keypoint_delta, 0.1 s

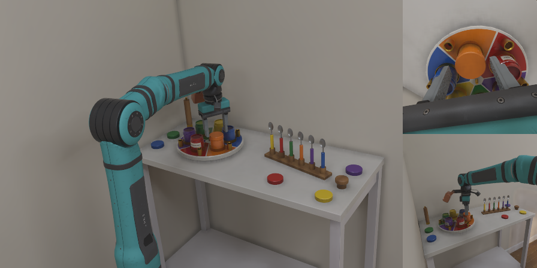R -22 734 1593, 0 100 0, -92 0 -38, 67. Base. Camera 1690, -5 42 91, 99 11 0

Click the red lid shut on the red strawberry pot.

R519484476499501500499501500 B500500500
